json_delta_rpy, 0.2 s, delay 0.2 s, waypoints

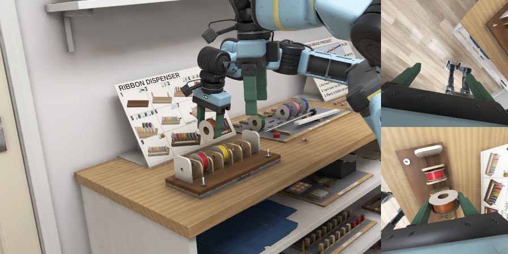R 605 -88 147, 17 -11 -98, 85 -49 20, 62. L 393 284 319, 0 0 -100, 0 -100 0, 110. Base. Camera 240 1131 523, 32 -91 -28, -95 -30 -8

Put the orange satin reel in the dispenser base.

{"right": {"position": {"x": 4.3, "y": 10.1, "z": 1.4}, "rotation": {"roll": 0.1, "pitch": -0.2, "yaw": 0.1}, "grip": 0.45}, "left": {"position": {"x": -0.2, "y": -0.3, "z": 0.1}}, "base": {"forward": -0.3, "left": -0.4, "turn_left": 0.0}}
